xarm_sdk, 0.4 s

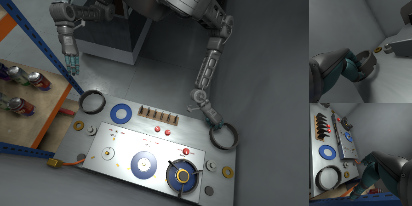R 432 -49 295, 41 2 -91, 30 94 15, 96, tips 15 -12 123, 21 106 124, 4 106 125, -13 107 122. L 68 647 70, 0 43 -90, 1 -90 -43, 3, tips 16 -35 124, 21 -54 126, 4 -53 124, -12 -57 121. Base. Camera 500 552 917, -31 -27 -91, -72 70 4
right.set_servo_cartesian([432.0, -48.9, 294.6, 170.6, 22.1, 158.9])
right.set_gripper_position(850)
right.move_thumb(14.9, -12.0, 123.1)
right.move_index(21.1, 105.6, 124.2)
right.move_middle(3.9, 106.3, 125.3)
right.move_ring(-12.5, 106.7, 121.6)
left.set_servo_cartesian([68.2, 647.3, 69.5, -154.6, 0.0, 0.5])
left.set_gripper_position(29)
left.move_thumb(16.3, -35.0, 123.8)
left.move_index(21.3, -54.0, 125.8)
left.move_middle(4.5, -52.5, 124.4)
left.move_ring(-12.3, -56.7, 121.1)
base.move(0.0, 0.0, 0.0)

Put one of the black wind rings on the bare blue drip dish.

right.set_servo_cartesian([432.0, -47.9, 294.4, 170.6, 22.1, 158.9])
left.set_servo_cartesian([69.0, 648.3, 74.5, -153.6, 0.2, 0.4])
left.set_gripper_position(0)
left.move_thumb(21.5, -79.3, 97.7)
left.move_index(18.9, -25.1, 110.1)
left.move_middle(5.0, -40.2, 116.8)
left.move_ring(-11.7, -50.4, 118.4)
base.move(0.0, 0.1, 0.0)
